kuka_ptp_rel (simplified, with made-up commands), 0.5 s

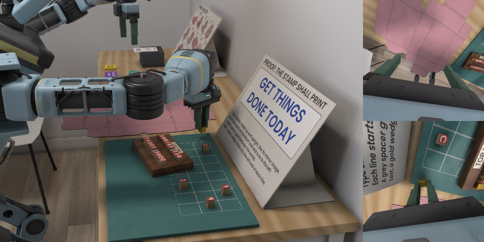R joints 122 26 -88 68 -91 90 -63, 642 -191 54, 1 1 -100, -97 -25 -1, 17. L joints 137 26 -72 86 102 -115 65, 520 137 273, 0 0 -100, 0 -100 0, 110. Torso joints 326. Base. Camera 74 -1271 620, 38 83 -41, 91 -42 1

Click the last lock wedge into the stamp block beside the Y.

R: PTP_REL {A1 3.00, A2 10.98, A3 0.16, A4 26.99, A5 2.87, A6 2.25, A7 23.97}
R: GRIP(0.0)
